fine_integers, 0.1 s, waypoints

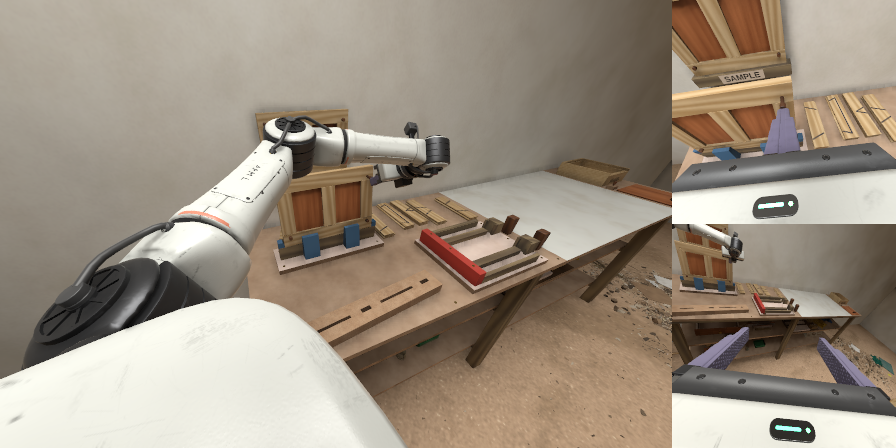R 375 -337 419, 65 66 -37, 75 -64 18, 128. L 592 574 268, 15 82 -55, 98 -18 0, 0. Base. Head 57 33. Camera 118 72 544, 46 70 -54, 84 -55 0
37473,-33739,41915,-20779,-11192,-15222,12800,59152,57380,26802,-17865,-14955,-9666,0,0,0,0,9942,5768

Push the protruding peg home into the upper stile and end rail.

37515,-33504,41967,-20799,-11213,-15208,12800,59050,58974,26440,-17627,-14783,-9885,0,1,16,7,9939,5768
